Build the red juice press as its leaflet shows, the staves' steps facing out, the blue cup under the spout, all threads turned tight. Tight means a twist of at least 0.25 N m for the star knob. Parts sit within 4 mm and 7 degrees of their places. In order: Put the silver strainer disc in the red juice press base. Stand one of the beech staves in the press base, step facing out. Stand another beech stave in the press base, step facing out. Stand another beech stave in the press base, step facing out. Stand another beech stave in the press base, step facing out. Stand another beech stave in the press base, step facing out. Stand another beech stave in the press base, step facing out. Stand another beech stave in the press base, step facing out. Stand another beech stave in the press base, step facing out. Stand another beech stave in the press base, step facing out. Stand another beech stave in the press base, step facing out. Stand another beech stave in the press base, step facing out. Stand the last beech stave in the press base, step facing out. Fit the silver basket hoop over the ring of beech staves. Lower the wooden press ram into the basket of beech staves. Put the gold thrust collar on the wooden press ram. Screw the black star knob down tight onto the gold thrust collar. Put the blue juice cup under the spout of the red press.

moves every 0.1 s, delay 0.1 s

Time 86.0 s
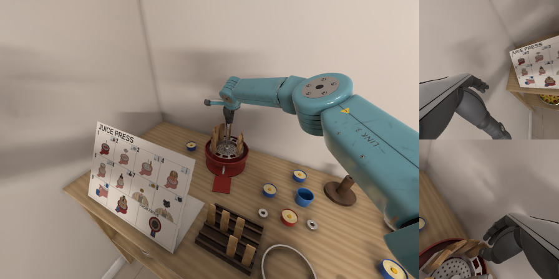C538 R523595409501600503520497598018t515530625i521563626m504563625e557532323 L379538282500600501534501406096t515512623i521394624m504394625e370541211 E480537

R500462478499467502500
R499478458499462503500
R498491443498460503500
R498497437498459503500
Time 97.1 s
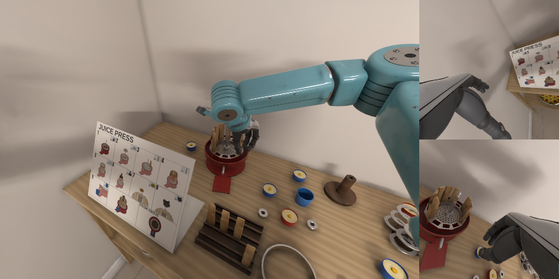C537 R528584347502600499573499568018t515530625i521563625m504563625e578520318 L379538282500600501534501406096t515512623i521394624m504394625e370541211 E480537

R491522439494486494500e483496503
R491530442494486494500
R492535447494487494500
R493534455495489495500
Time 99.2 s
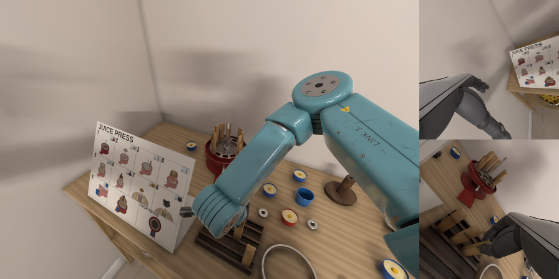C538 R523615309518598490547500588005t515537626i521558626m504556626e556532323 L379538282500600501534501406096t515512623i521394624m504394625e370541211 E480537

Rt501511496i499495498m500497498
Rt501513495i499493497m500495498
R500496500
R500488500
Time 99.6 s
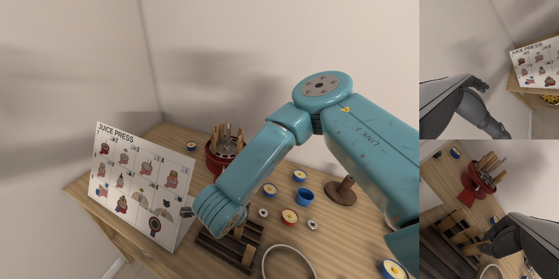C538 R523615309518598490547500588003t515539625i521558625m504557626e556532323 L379538282500600501534501406096t515512623i521394624m504394625e370541211 E480537

R500475504
R499460511500501500500
R496454523500503500500
R493457538500504500500e518471492
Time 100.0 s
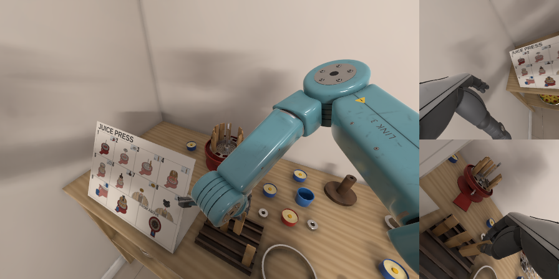C538 R523605311518598490547500588003t515539624i521557625m504556626e560526322 L379538282500600501534501406096t515512623i521394624m504394625e370541211 E480537

R492465549500504499500e508469490
R491473556500505500500e502477492
R490481559500505500500e497491497
R490489561501505500500e491504502
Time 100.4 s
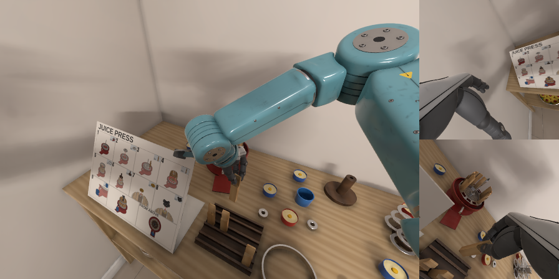C538 R520590330518598488553500585003t515539624i521557625m504556626e564514318 L379538282500600501534501406096t515512623i521394624m504394625e370541211 E480537

R490496563501504500500e484509504
R489499563501504500500
R489501563501505500500
R489502562501505500500
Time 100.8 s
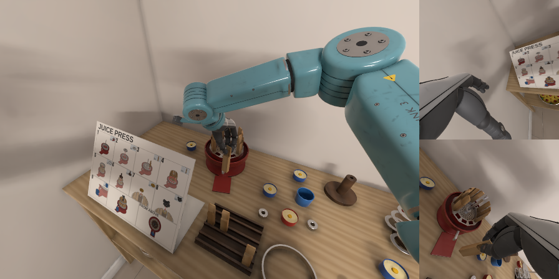C538 R515586356517598487559501581003t515539624i521557625m504556626e558517319 L379537282500600501534501406096t515512623i521394624m504394625e370541211 E480537

R490504556501504500500
R492509546501503500500
R495513530t500511497
R497515514
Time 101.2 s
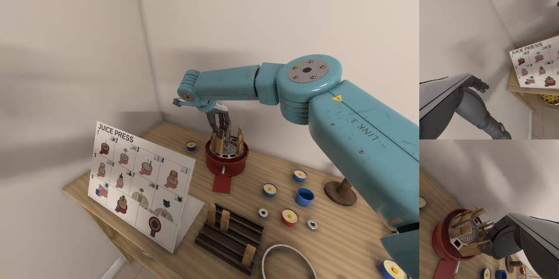C538 R511588379516598485564501577003t515539624i521557625m504556626e543527320 L379537282500600501534501406096t515512623i521394624m504394625e370541211 E480537

R498512504
R499507501
R500503500501500500500
hold
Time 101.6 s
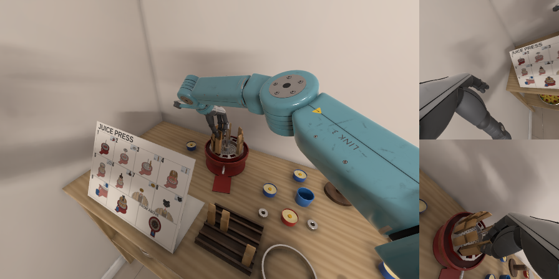C538 R510592383516598486564500577003t515538625i521557625m504556626e539531320 L379537282500600501534501406096t515512623i521394624m504394625e370541211 E480537

hold
hold
R500501500500498499500
R499501501499494499500
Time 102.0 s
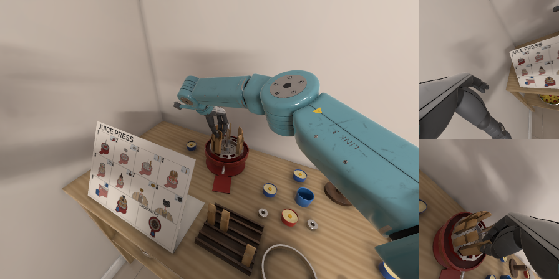C538 R510592383516598487564500577003t515538625i521557625m504556626e539531320 L379537282500600501534501406096t515512623i521394624m504394625e370541211 E480537

R499503501499493499500
R500504500
R500506500
R500506500500499500500
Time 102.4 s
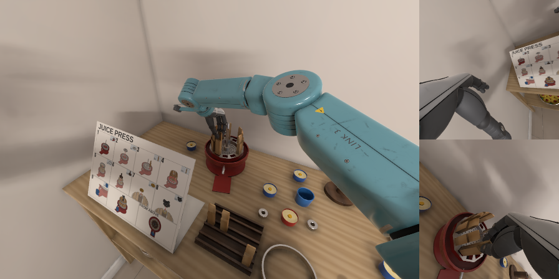C538 R510594383518597487559500581003t515538625i521557625m504556626e540531320 L379537282500600501534501406096t515512623i521394624m504394625e370541211 E480537

R500506500
R500506500
R500506500
R500505500t500509497i500495499
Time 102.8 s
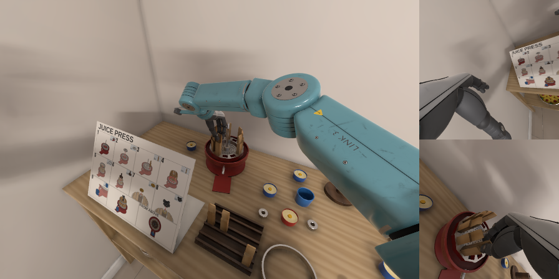C538 R510596383518597487558500582003t515538625i521557625m504556626e540533321 L379537282500600501534501406096t515512623i521394624m504394625e370541211 E480537

R500506500t500503499i500498499m500498499
R500506500t500499500i500501500m500501500
R500504500t500499500
Rt500499500i500502500m500502500
